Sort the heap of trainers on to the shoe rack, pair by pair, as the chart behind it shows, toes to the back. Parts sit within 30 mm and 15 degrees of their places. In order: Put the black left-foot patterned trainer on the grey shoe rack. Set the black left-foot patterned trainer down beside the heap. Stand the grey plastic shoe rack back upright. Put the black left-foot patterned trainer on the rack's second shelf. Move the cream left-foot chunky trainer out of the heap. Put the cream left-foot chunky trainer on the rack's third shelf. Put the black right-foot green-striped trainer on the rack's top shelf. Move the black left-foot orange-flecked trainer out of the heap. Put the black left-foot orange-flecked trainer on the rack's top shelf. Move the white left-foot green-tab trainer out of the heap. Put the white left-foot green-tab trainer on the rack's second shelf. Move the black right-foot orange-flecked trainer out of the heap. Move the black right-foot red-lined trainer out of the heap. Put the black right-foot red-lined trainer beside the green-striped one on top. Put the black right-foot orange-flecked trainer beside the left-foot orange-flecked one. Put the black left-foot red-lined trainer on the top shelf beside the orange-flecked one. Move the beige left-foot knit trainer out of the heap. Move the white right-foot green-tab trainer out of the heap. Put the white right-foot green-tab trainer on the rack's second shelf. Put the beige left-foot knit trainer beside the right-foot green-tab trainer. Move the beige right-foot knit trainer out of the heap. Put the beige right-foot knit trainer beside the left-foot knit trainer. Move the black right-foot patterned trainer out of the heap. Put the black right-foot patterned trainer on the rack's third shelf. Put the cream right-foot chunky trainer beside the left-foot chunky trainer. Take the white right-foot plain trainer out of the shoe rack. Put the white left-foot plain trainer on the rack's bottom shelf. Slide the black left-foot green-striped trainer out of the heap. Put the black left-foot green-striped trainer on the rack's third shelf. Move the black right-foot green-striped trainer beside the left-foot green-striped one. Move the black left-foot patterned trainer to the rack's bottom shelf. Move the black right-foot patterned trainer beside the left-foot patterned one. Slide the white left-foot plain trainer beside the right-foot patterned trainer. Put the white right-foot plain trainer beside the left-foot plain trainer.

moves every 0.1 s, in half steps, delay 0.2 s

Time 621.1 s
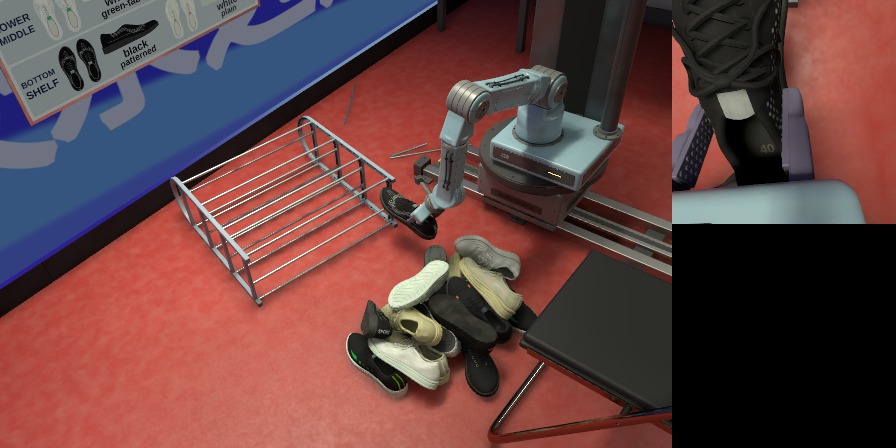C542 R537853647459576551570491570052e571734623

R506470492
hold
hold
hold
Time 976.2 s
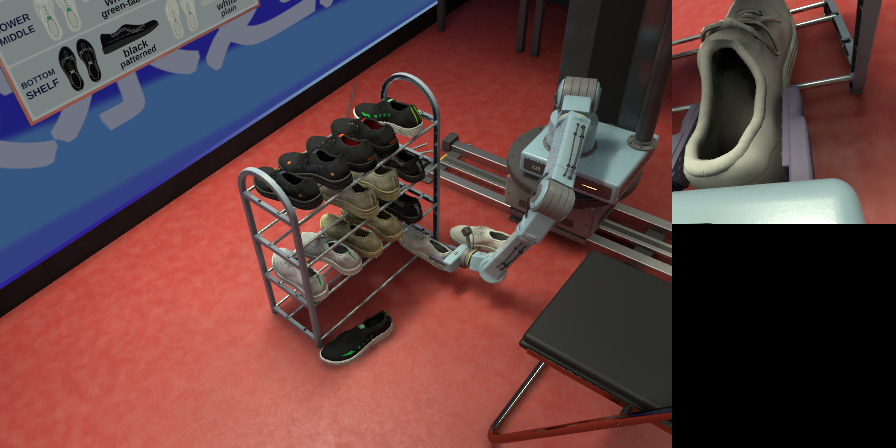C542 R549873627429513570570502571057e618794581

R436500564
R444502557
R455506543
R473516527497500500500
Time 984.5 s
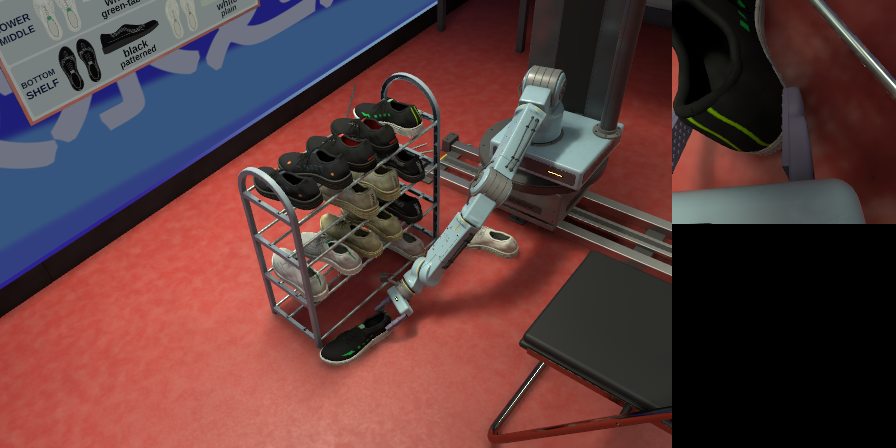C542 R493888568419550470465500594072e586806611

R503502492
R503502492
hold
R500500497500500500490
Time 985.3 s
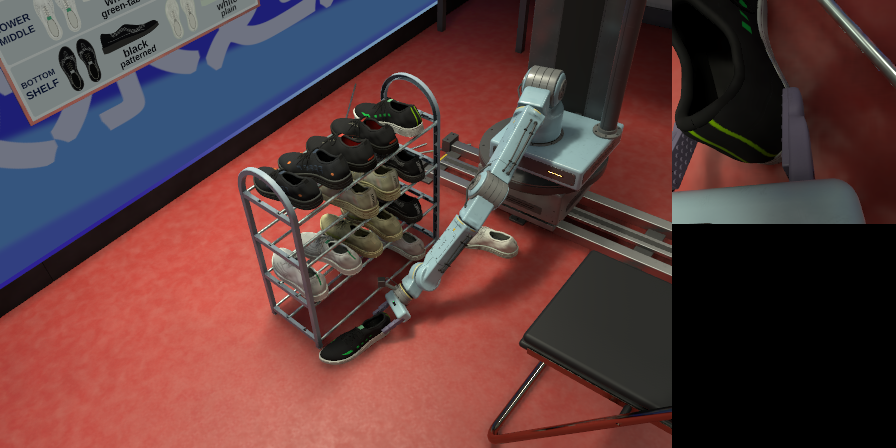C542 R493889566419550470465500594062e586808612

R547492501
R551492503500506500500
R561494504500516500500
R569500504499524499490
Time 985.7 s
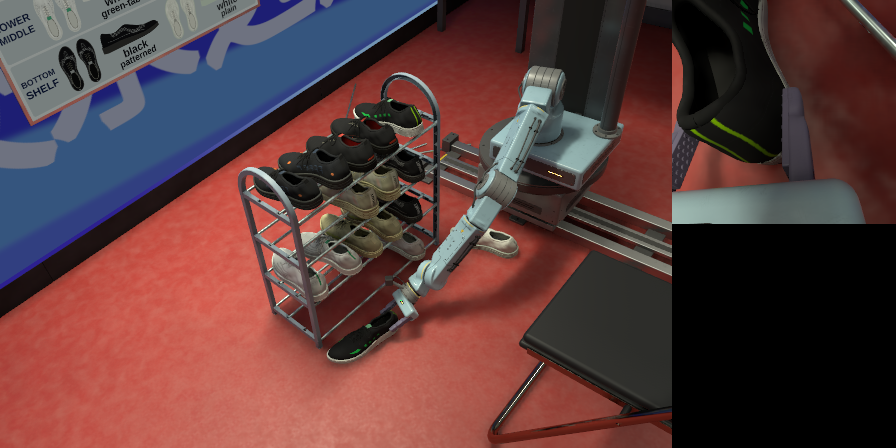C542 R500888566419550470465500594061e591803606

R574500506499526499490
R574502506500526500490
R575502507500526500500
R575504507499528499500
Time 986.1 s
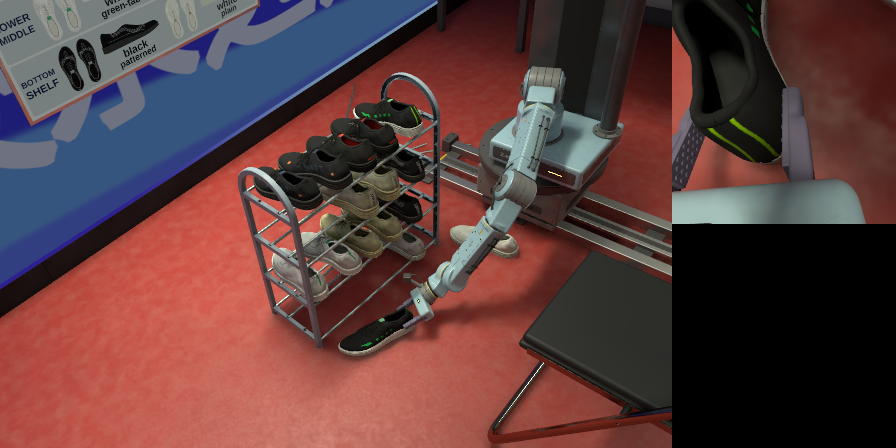C542 R515887567415550484482500598058e606797597

R578504507499528499500
R575504507500528497500
R575504507500526497500
R572504507500526500500
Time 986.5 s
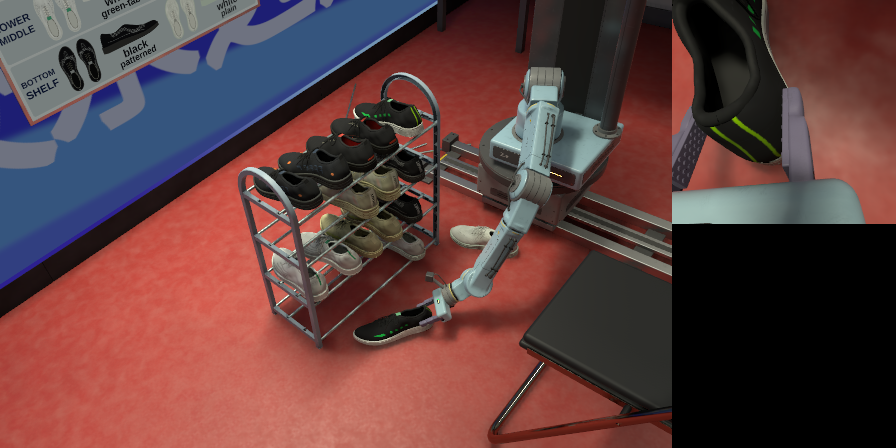C542 R531887568413549502502500600057e614793593

R565504506500522500500
R545504506500516497500
R523504503500508497500
hold
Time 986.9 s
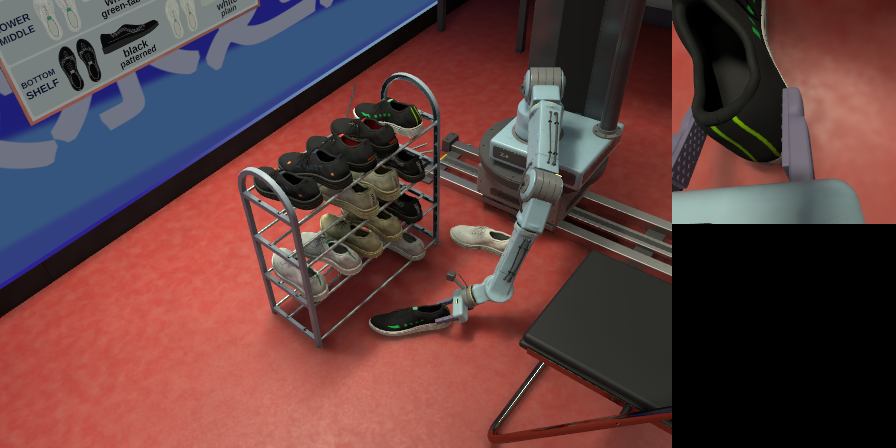C542 R545887569414549517519500598057e619792592

hold
R500500500500500500500
hold
hold
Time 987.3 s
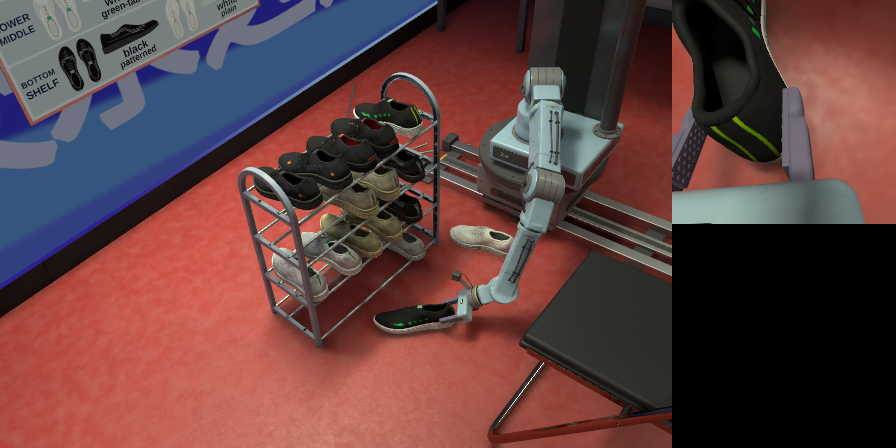C542 R547887570415549518521500598057e620792592

hold
R500500500
hold
hold
hold
R500500500500500500515
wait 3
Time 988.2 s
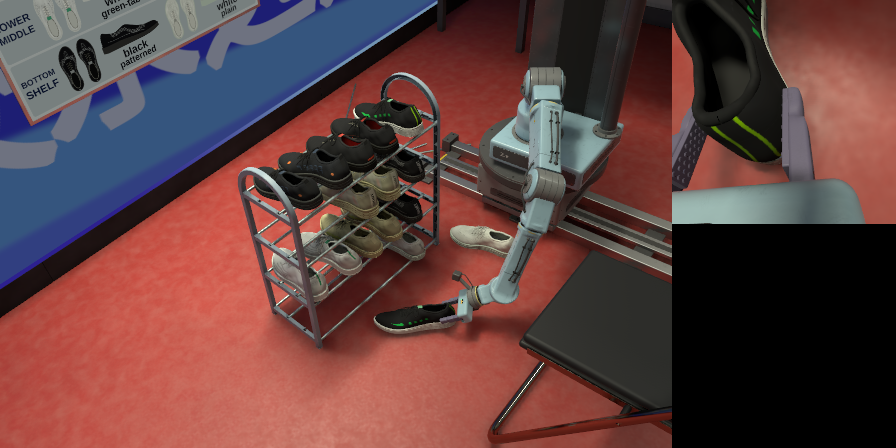C542 R547887569415549518521499598062e620792592

hold
R500502503
R501504507499500499500
R510494504
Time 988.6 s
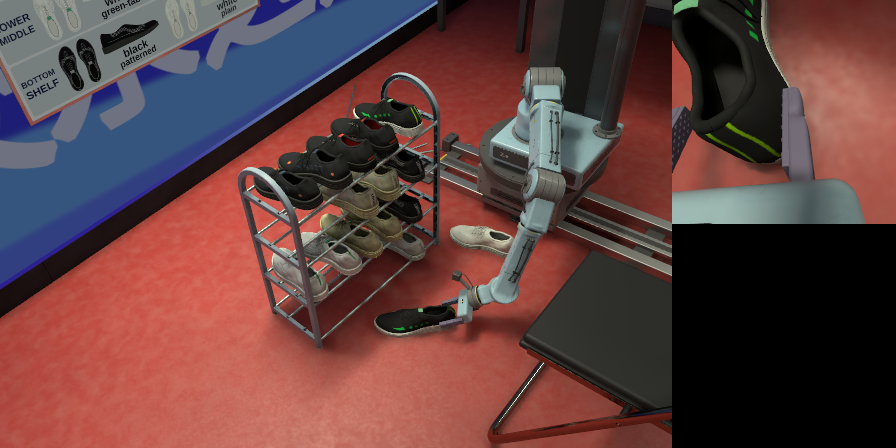C542 R547887570415549518521499598072e620792592

R523478497
R537462491
R547450490
R544450490500502500500
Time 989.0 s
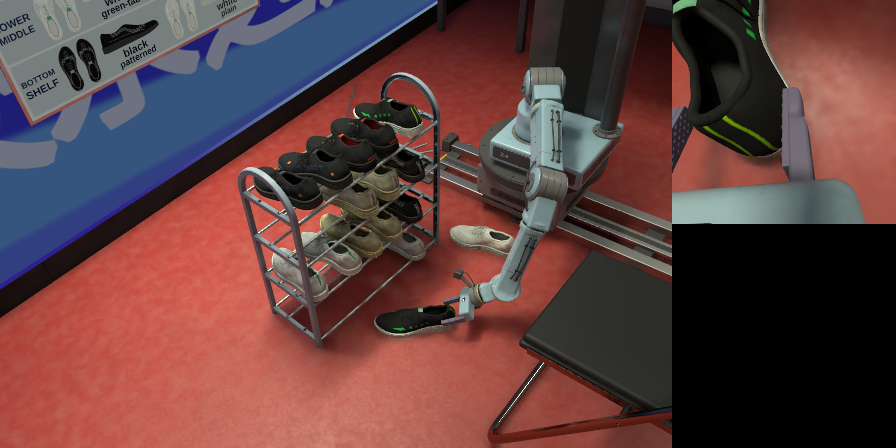C542 R549885570415550518521500598072e622789591

R540458491
R525474494
R511488497
hold
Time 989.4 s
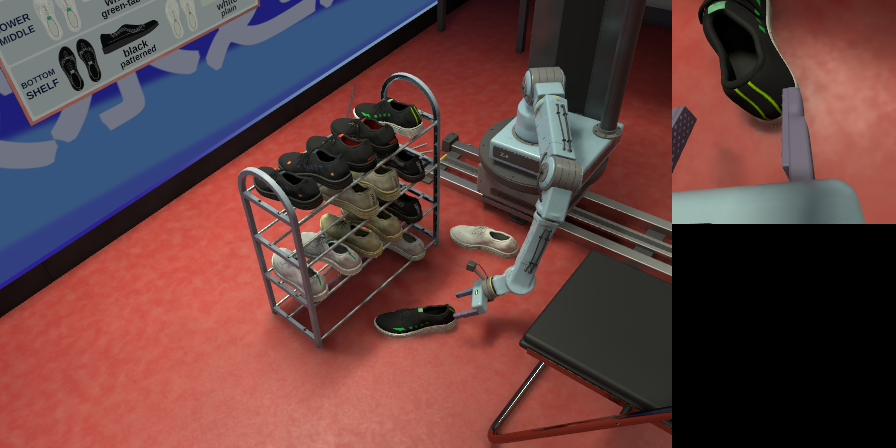C542 R558875568415550518521500598072e629778588

hold
R500502500
R499510504501494507500
R497518508501490516500
R499530513503484523500
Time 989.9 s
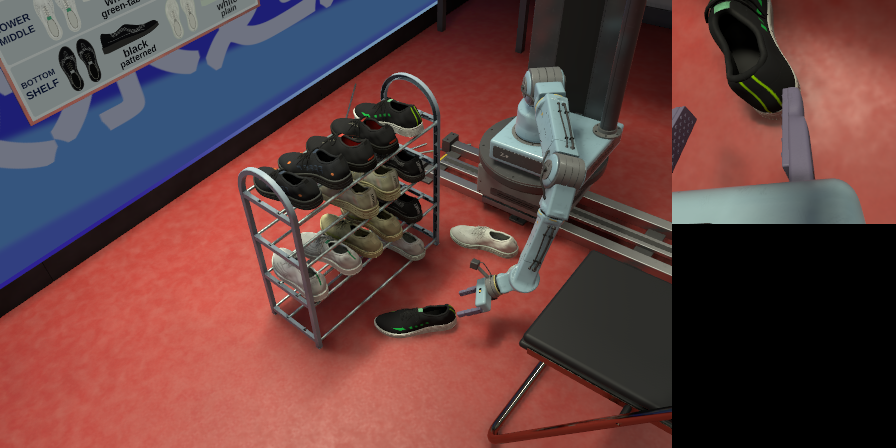C542 R560874568415550519521500598072e630777588

R496536516504480530500
R497540517504476533500
R497540517504476533500
R500534514503482525500
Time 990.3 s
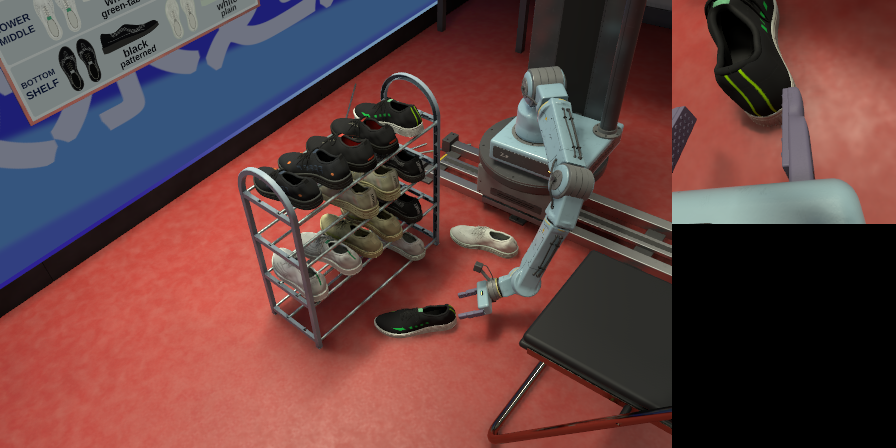C542 R559879570407535510511500599072e638790589

R500524511501488518500
R501510504501492510500
hold
hold
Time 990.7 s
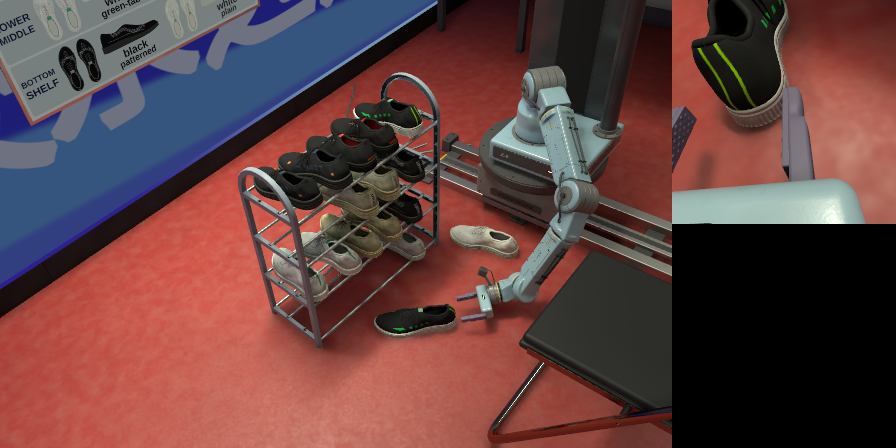C542 R559887573401516497496498600072e646809595

R476504496497502500500
R452508494
R442508496
R445508496
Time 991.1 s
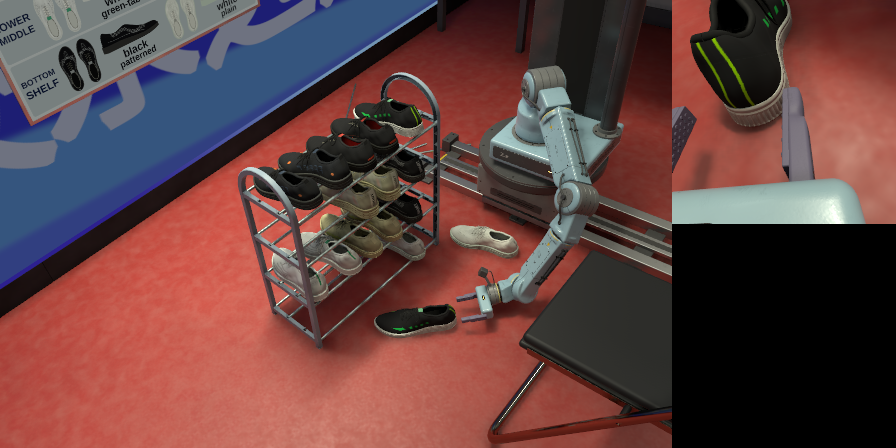C542 R556887573401515496496499600072e642810596

R453508496
R460506497
R463504497
R467504499499500499493
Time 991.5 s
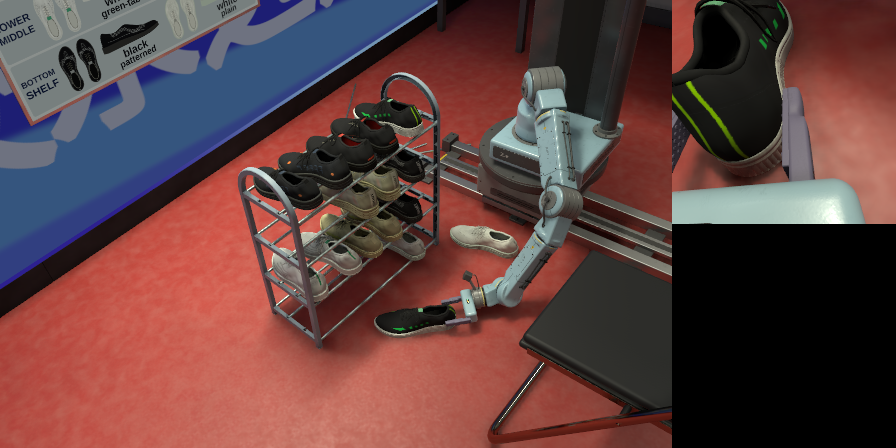C542 R545889572401515497497499600072e633813597

R482504496
R493502493500500500481
R497502492
R499502493
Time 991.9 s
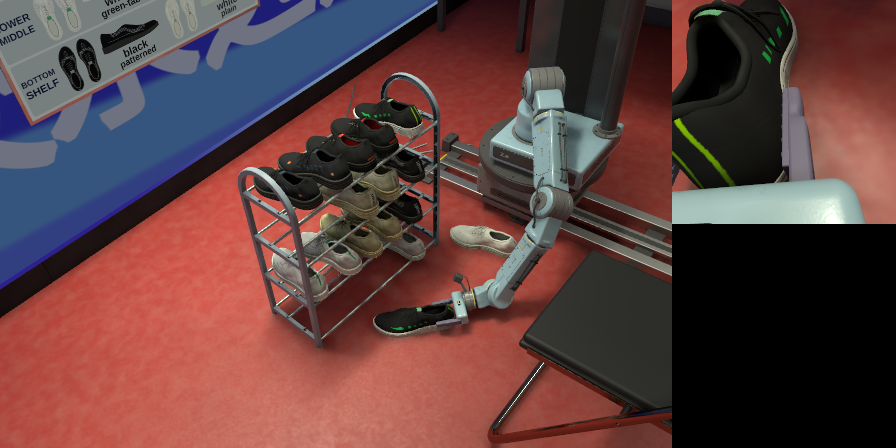C542 R539890571401516497497500600067e629814598

R500502497500500500490
R500502497500500500490
R501490499499500501490
R501472499499498501490
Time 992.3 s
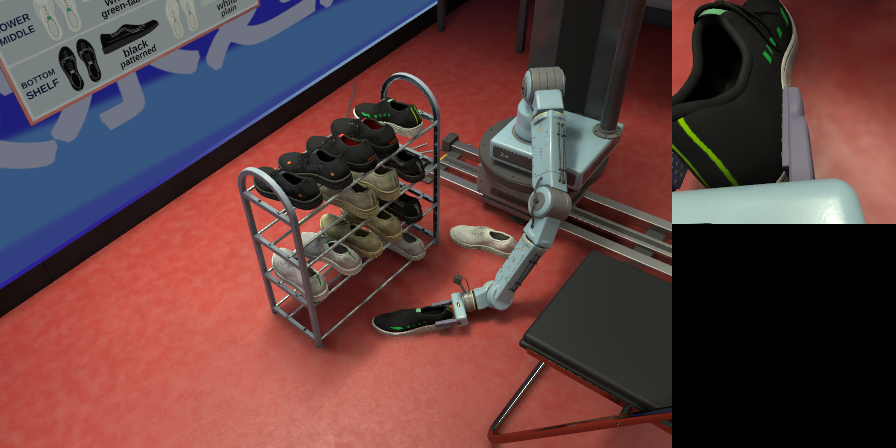C542 R539890570401516497497499600061e628815598

R503452500
R504436499499500504500
R506434500499502507500
R506440500e518456482
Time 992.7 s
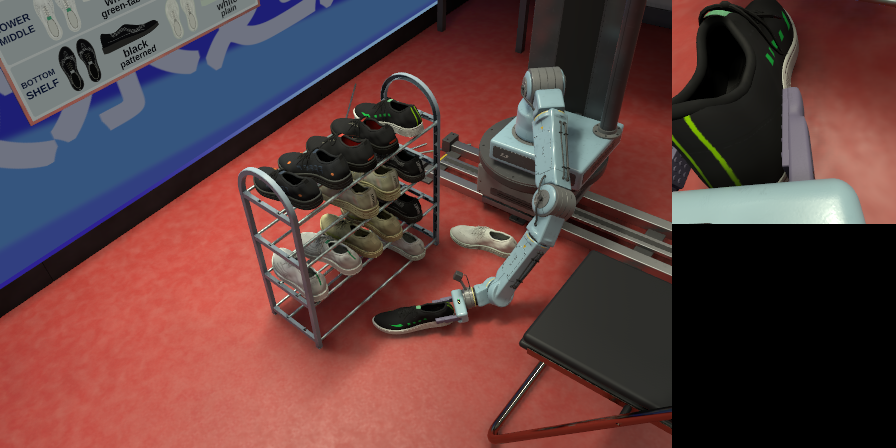C542 R539883570401516496496500600059e633807594

R503460500
R500482500500500503500
R500496503500500503490
hold
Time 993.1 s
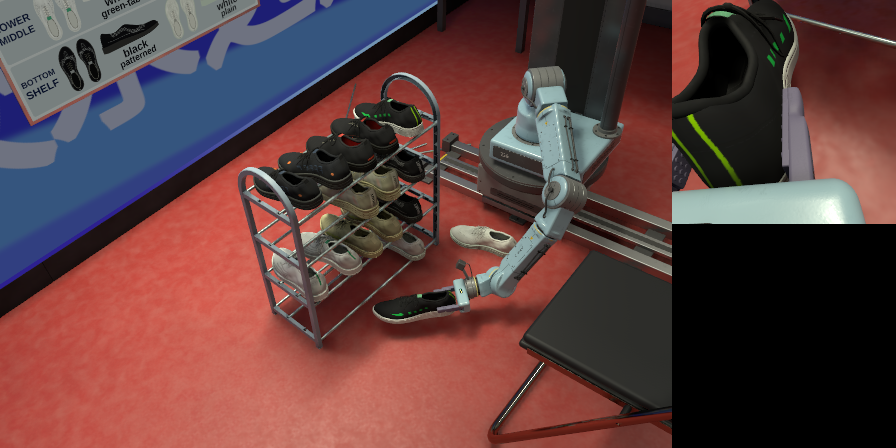C542 R540872570401513496496500600059e636800592

R500498500
hold
hold
R499478493
R499452484500500503500
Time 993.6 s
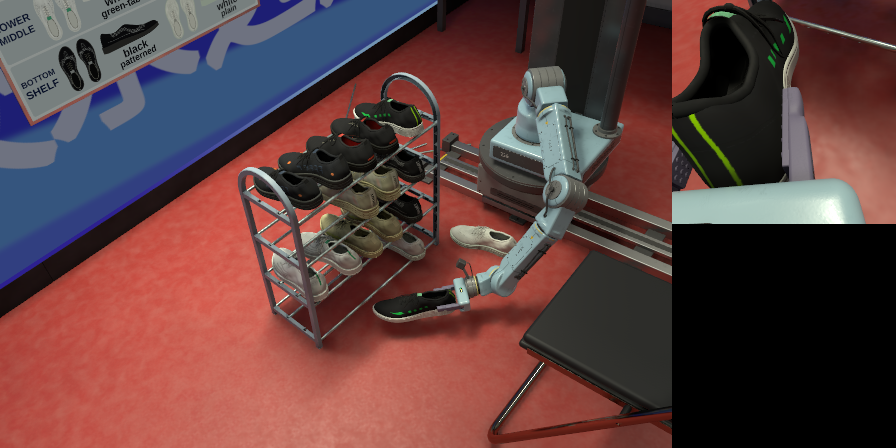C542 R540872570401513496496500600058e636800592

R496422476
R491404475500502503500
R487388473500504503500
R484386476500506503500
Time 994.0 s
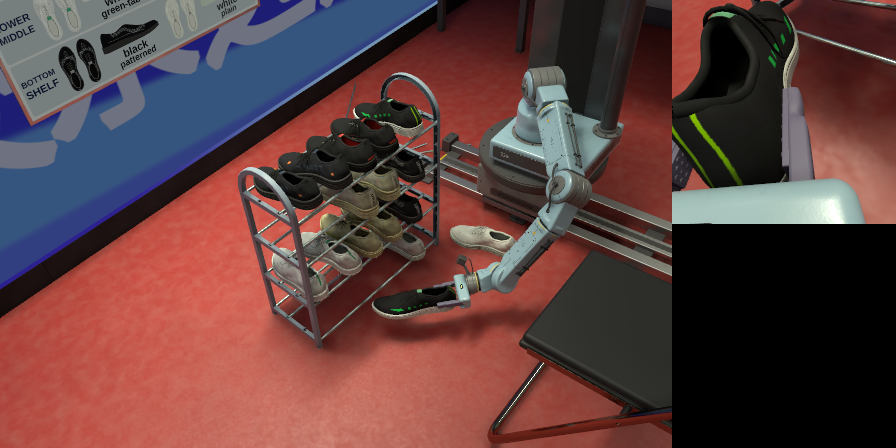C542 R539860567401512497496499600058e638788589

R480382477501508501500
R477384480503510503500
R475382483504512504500
R472386486504512504500
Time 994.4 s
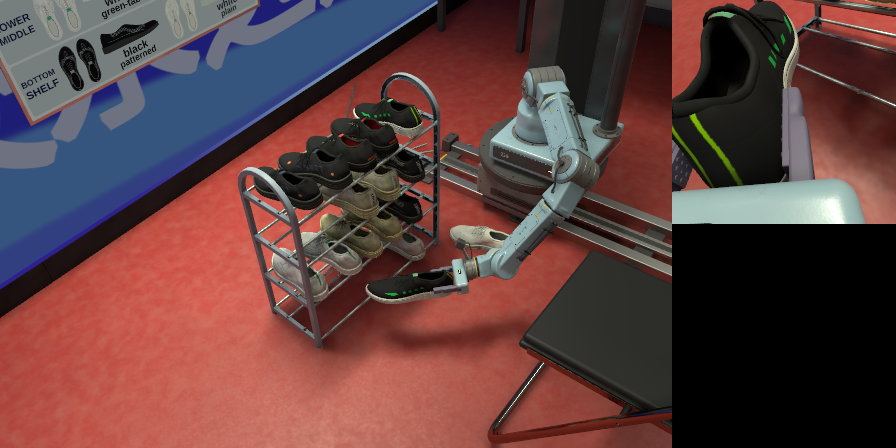C542 R536836562401512502502498600058e637768587

R469386489506516506500
R467386493508518506500
R465390496508520506500
R460396503508524506500
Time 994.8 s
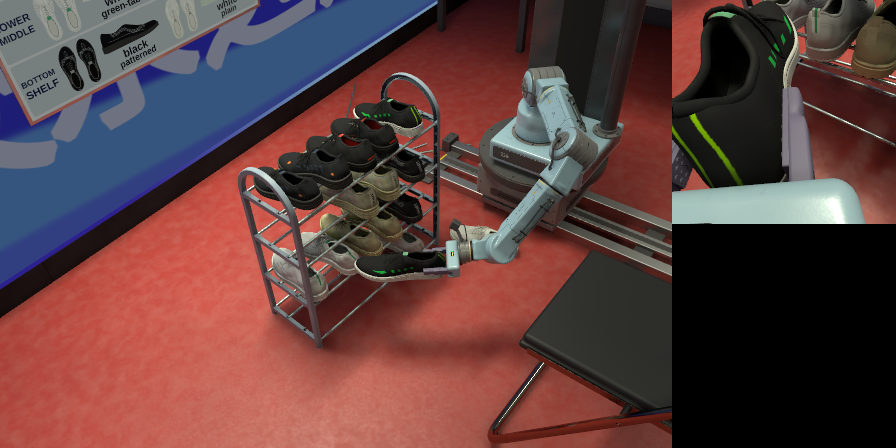C542 R530814559401509511511494599058e633756588

R466422509508522506500
R473446513507516504500
R484476507506508503500
hold
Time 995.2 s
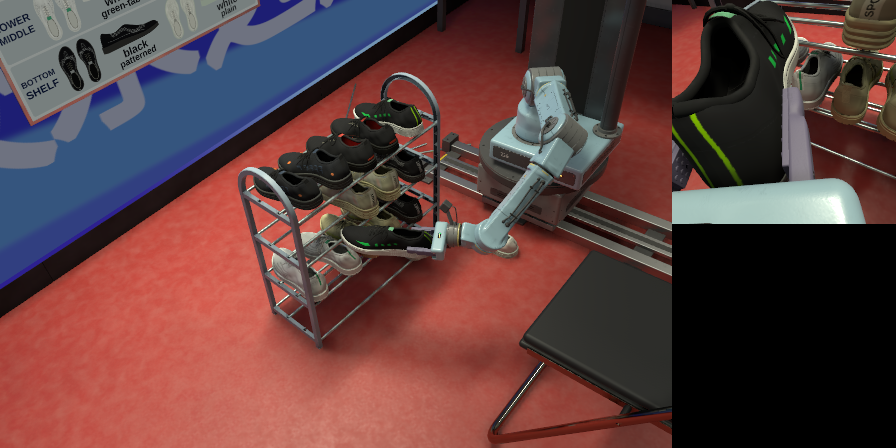C542 R522792560405505530529488595058e625747590

hold
R500498500
hold
hold
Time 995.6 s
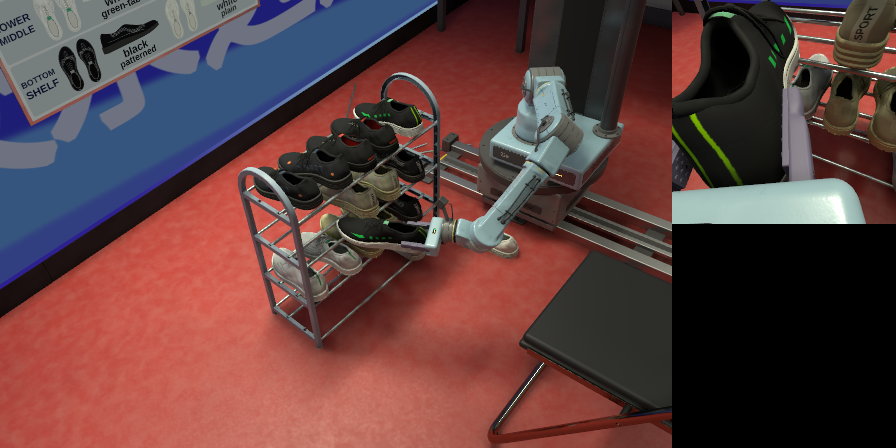C542 R521789561405504532531487594058e624747590

hold
R499498501
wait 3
R480500509
R455500517
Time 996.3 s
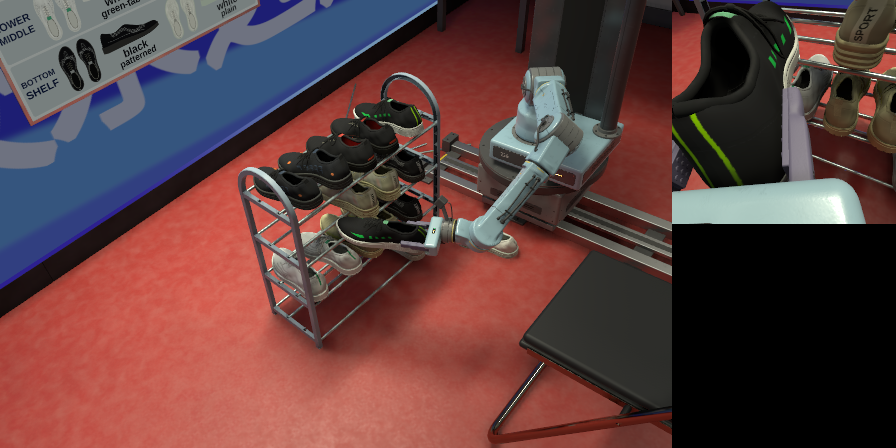C542 R520789561405504532531487594058e624747590

R432500523
R424500523
R417502524
R415502526
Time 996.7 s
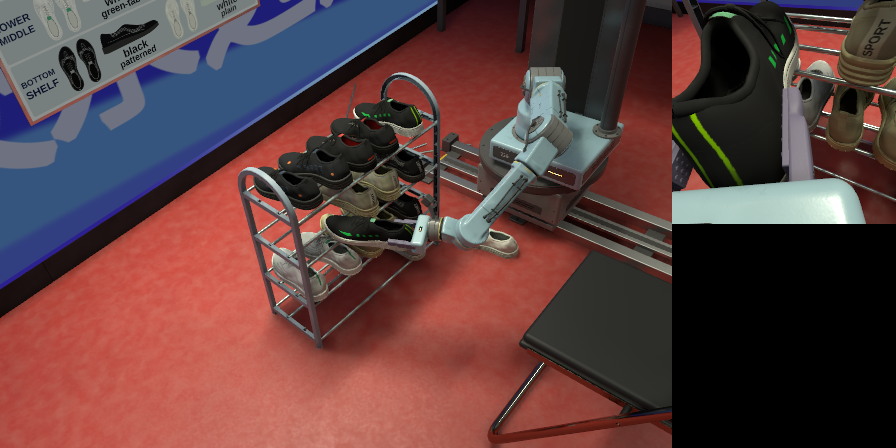C542 R507790565405504532531487594058e614749592

R415500526
R418500526
R417500524
R417500524
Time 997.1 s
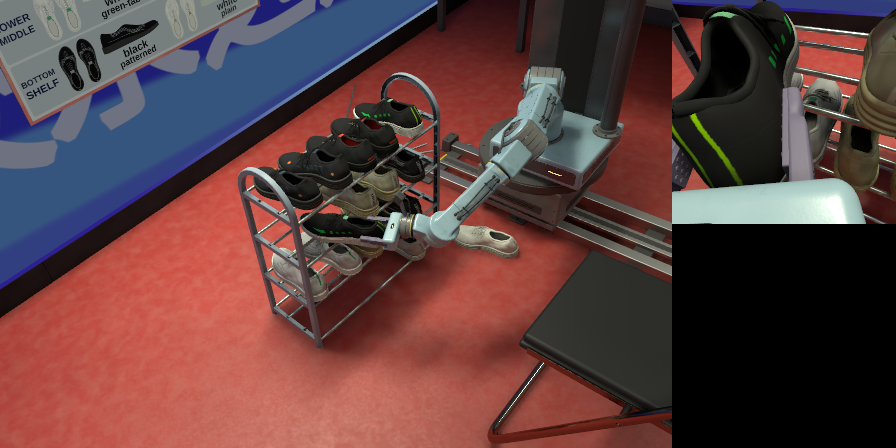C542 R491790570405504532531487594058e603753595

R417502524
R418502523
R432504520
R449506514
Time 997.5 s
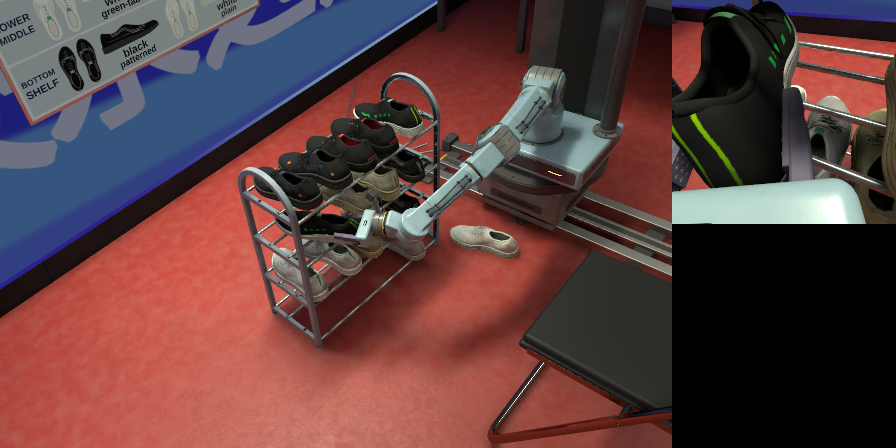C542 R471790577405504532531487594058e583763605

R472516506499498499500
R489524503499500496514
R499516499500500497500
R500506500
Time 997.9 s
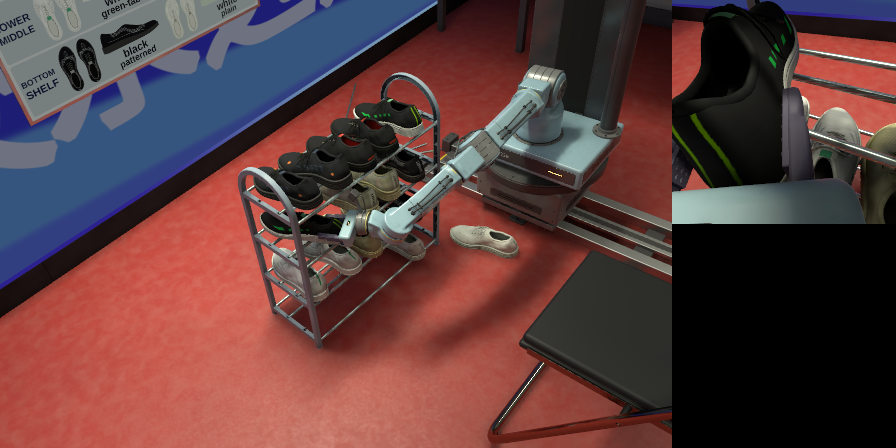C542 R464794579405506532531487594060e575770610

hold
hold
R500502500
hold
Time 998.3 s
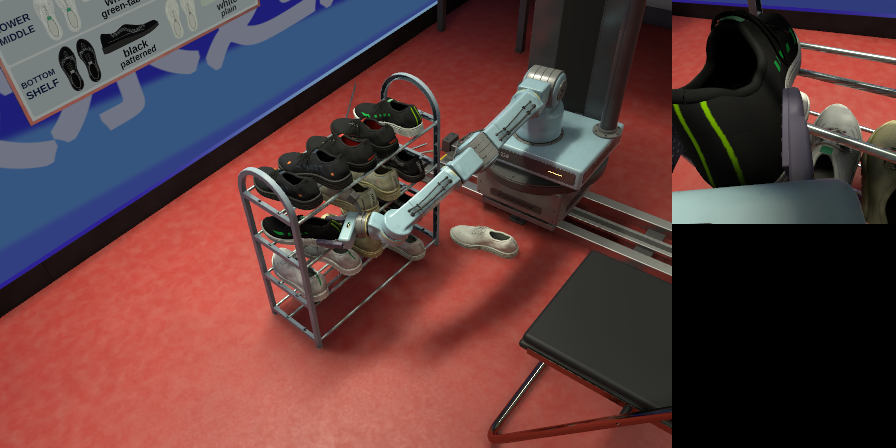C542 R464794579405506532531487594072e575771611

hold
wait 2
R511502500500494500500
R521506501500486500500
R528506497500482500500
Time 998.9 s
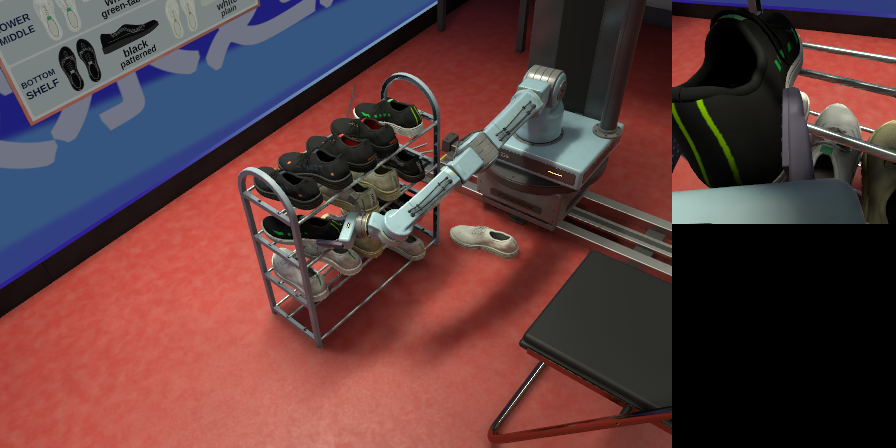C542 R465795579405506530529487595072e577769609

R527512499500480500500
R524512493500480500500
R517510489499482499500
R503506483
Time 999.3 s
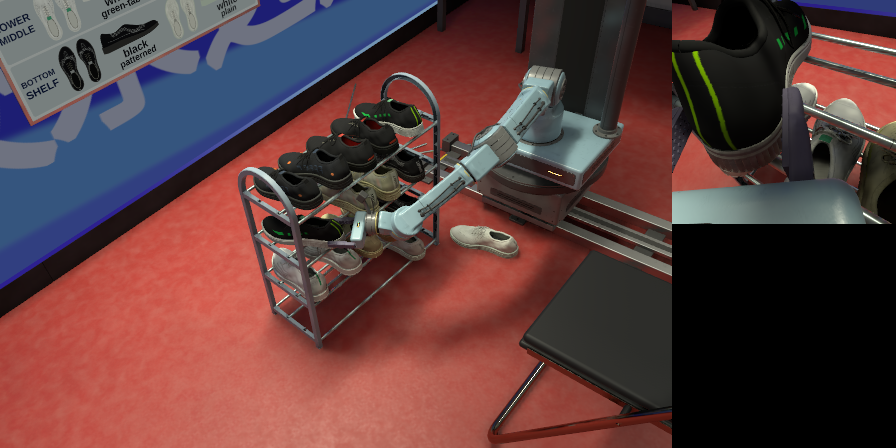C542 R470797578402506518517486598072e586761603

R490502479500496500500
R480504477
R480504477
R486502486
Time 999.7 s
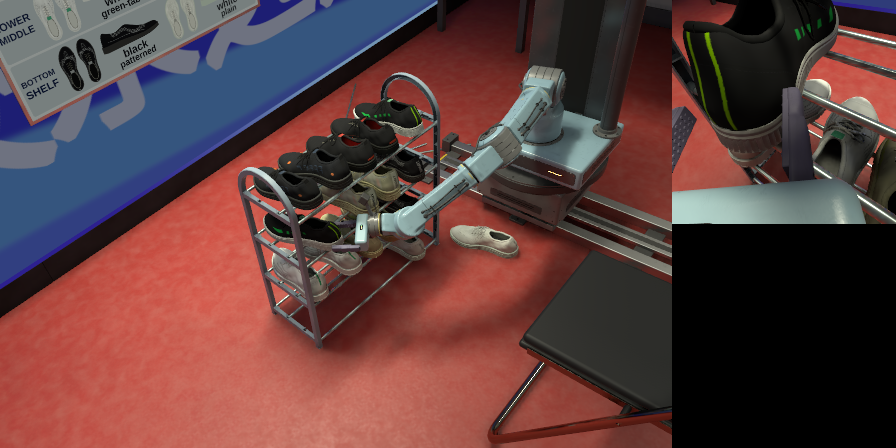C542 R469798573401506511510487599072e587762602

hold
hold
R497502500
hold
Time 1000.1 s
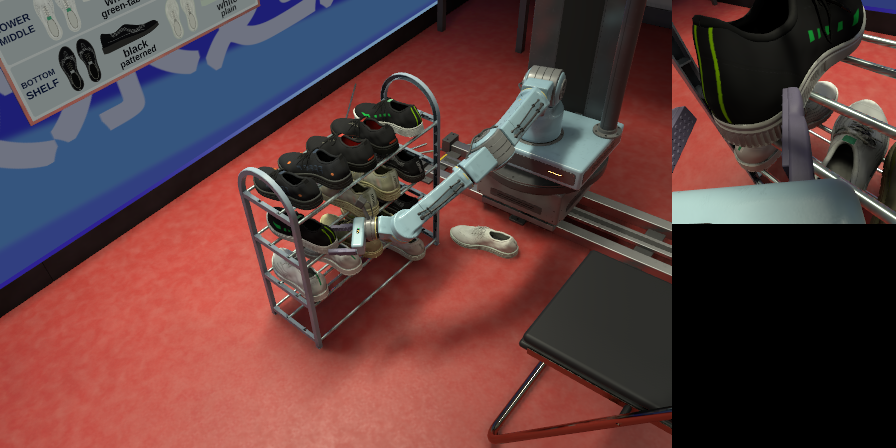C542 R468798572401506511510487599072e584764604

hold
R491504492
R484504482
R480504477
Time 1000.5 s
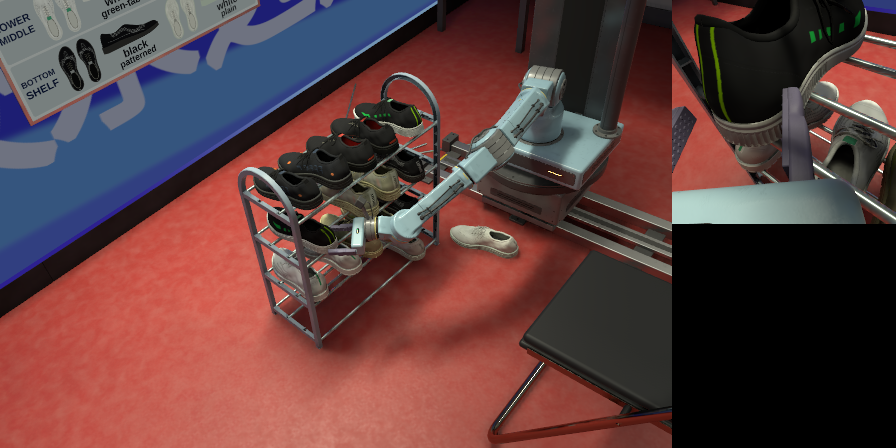C542 R467798571401506511510487599072e583765605

R480502480
R489502489
hold
hold
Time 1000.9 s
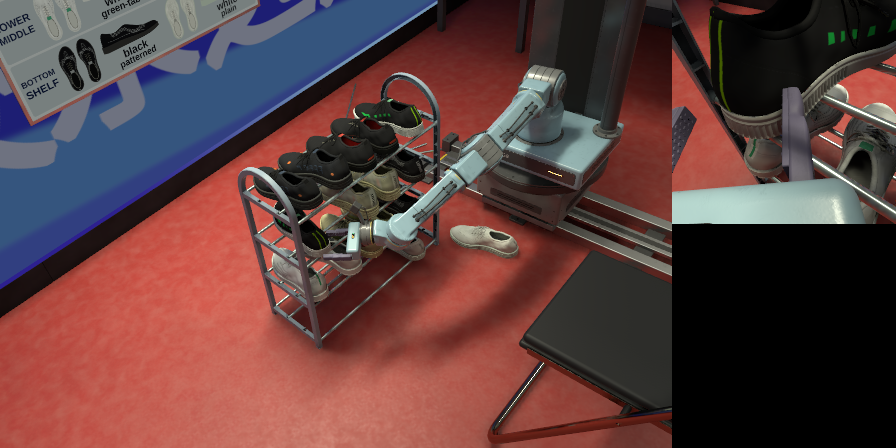C542 R464798567401506511511487599072e577772609

hold
R517496506
R535486510
R557470503
R569462498
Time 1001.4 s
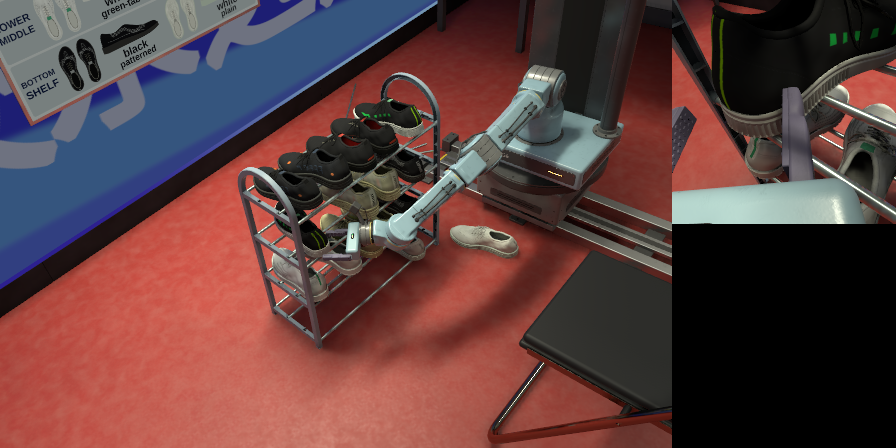C542 R466797568401506511510487599072e582766605

R579454506499506499500e579418466
R583452521496514496500
R588450539493524493500
R595450555493532490500
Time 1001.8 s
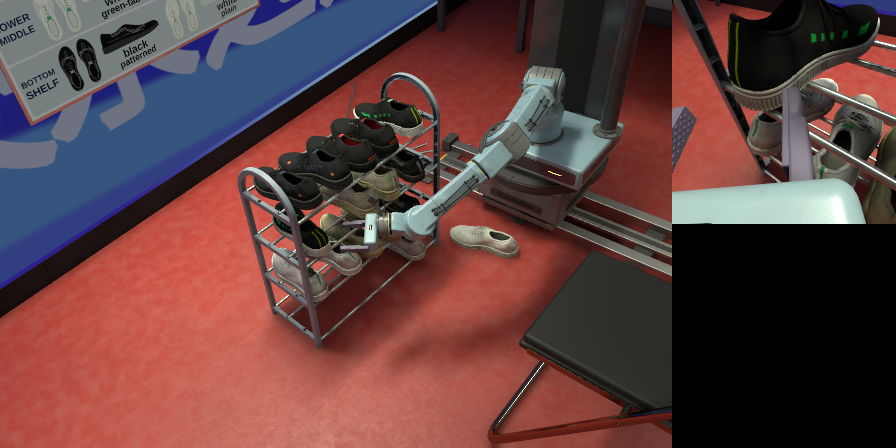C542 R479790568401507512511487598072e595754599

R595450566493538487500
R593450571491540486500
R589450575491540486500
R588450576493538484500
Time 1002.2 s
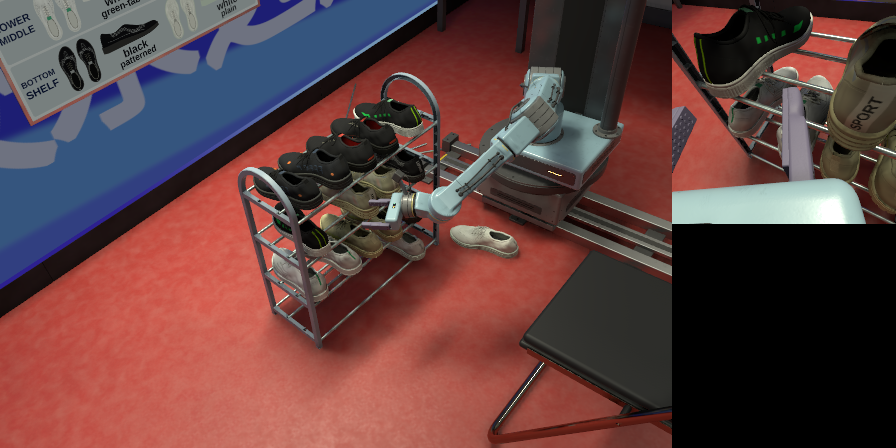C542 R501779580408516535534491594072e613730599

R585452579494536483500
R585452582493534484500
R581452583493530487500
R578452586496524490500
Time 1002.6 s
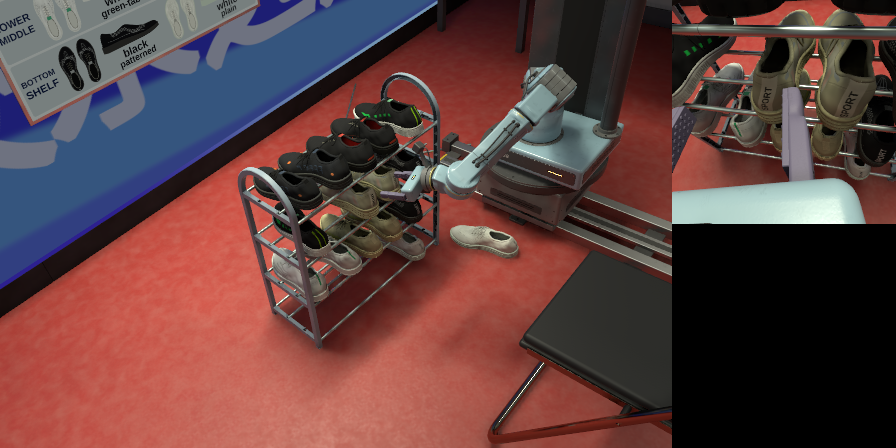C542 R519768597422527556556490583072e622712606

R571454590497518494500
R565454593497514500500
R557456596496510507500
R548460593497504514500
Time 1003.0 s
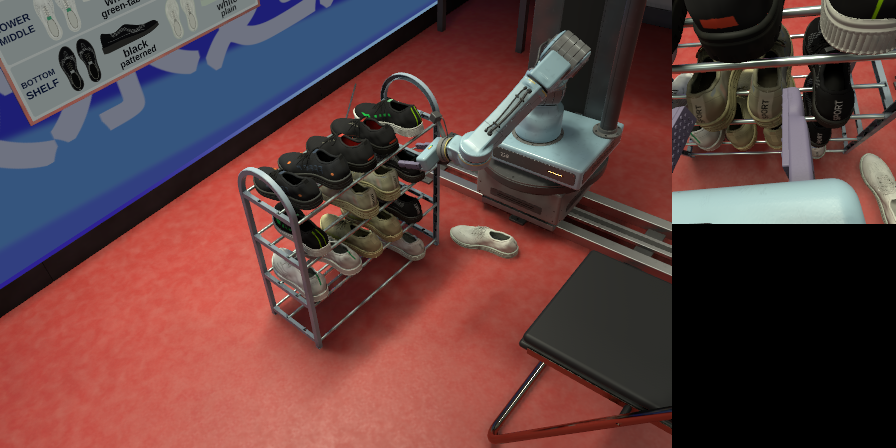C542 R535758616433534566567490574072e631696618

R531470579500500517500
R517482559500500517500
R506490534
R501496513500500503500
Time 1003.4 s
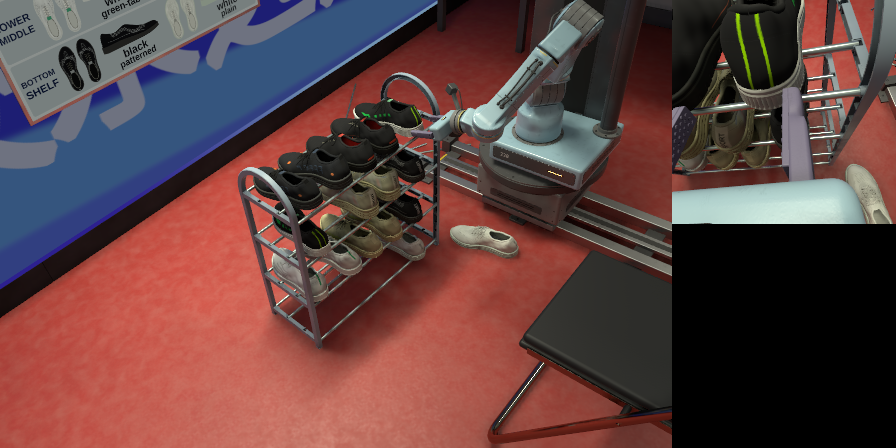C542 R544751633431528567569498572072e639687628

hold
hold
R483506514500502500500
R465512530500504500500
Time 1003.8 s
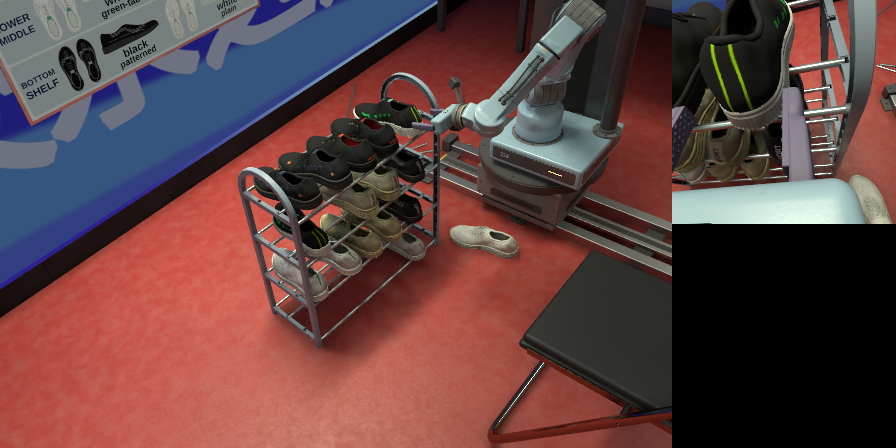C542 R545750636430526567569500572072e639686629

R459516538
R463514534
R469512531
R473510527
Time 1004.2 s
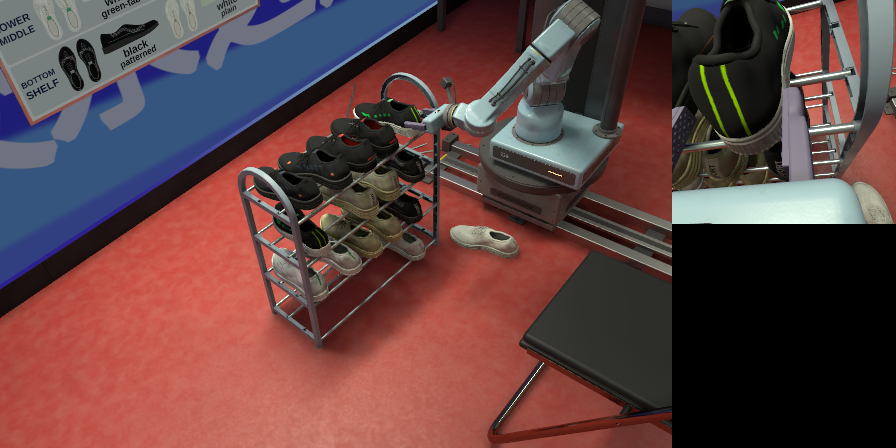C542 R539752642431526568570500571072e634688627

R475508526
R476508521500500500493
R482506510
R489502500500500500481
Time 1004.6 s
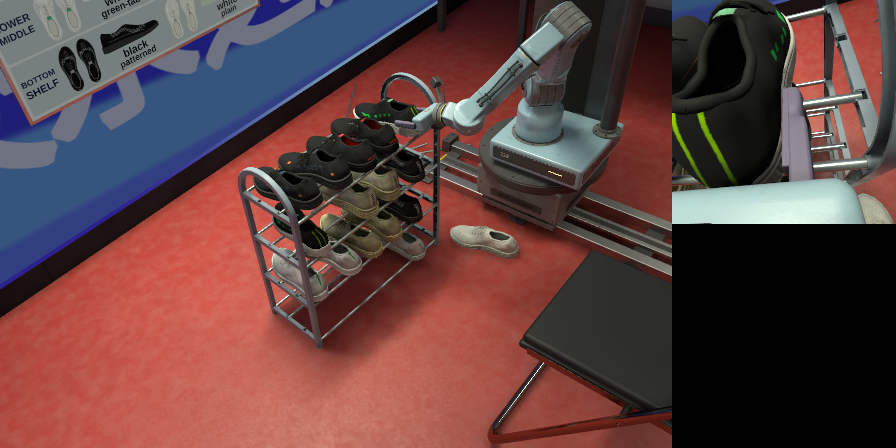C542 R532755648431526568570500571072e628689626

R493500496
R496500496
R497500497
R499500499
